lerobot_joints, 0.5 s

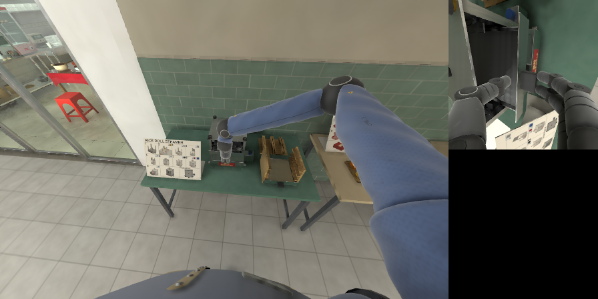R joints 91 13 -118 99 -59 -37 -5, 823 55 238, 55 0 -84, -84 2 -55, 50, tips 0 -36 177, 15 36 178, -15 37 178. Torso joints 899. Base. Camera 139 4 976, 70 7 -72, 10 -100 0
{"j1.pos": 90.6, "j2.pos": 12.6, "j3.pos": -117.7, "j4.pos": 99.3, "j5.pos": -59.4, "j6.pos": -37.0, "j7.pos": -4.8, "grip.pos": 33, "thumb_x.pos": 0.0, "thumb_y.pos": -36.0, "thumb_z.pos": 176.8, "index_x.pos": 15.2, "index_y.pos": 36.4, "index_z.pos": 178.5, "middle_x.pos": -15.2, "middle_y.pos": 36.8, "middle_z.pos": 178.3, "t1.pos": 899.1, "forward.pos": 0.0, "left.pos": 0.0, "turn_left.pos": 0.0}

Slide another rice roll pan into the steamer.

{"j1.pos": 89.4, "j2.pos": 9.2, "j3.pos": -123.9, "j4.pos": 102.2, "j5.pos": -58.3, "j6.pos": -63.0, "j7.pos": 2.5, "grip.pos": 32, "thumb_x.pos": 0.0, "thumb_y.pos": -36.3, "thumb_z.pos": 176.7, "index_x.pos": 15.2, "index_y.pos": 33.9, "index_z.pos": 177.5, "middle_x.pos": -15.2, "middle_y.pos": 35.2, "middle_z.pos": 178.3, "t1.pos": 894.9, "forward.pos": 0.0, "left.pos": 0.0, "turn_left.pos": 0.0}
